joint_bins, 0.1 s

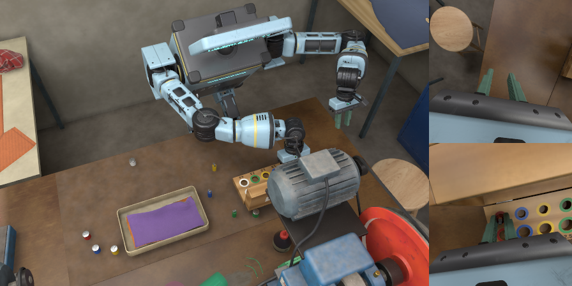R joints 126 -8 -88 60 75 -86 68, 613 94 43, 26 0 -97, 0 -100 0, 15. L joints 129 70 -80 116 86 -91 45, 511 361 113, 27 1 -96, 0 -100 0, 32. Torso joints 262. Base. Camera 1249 -464 1239, -58 22 -78, 37 93 -1

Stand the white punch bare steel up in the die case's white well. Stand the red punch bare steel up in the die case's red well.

127 128 128 128 128 128 128 1 128 128 128 128 128 128 128 74 128 128 128 128
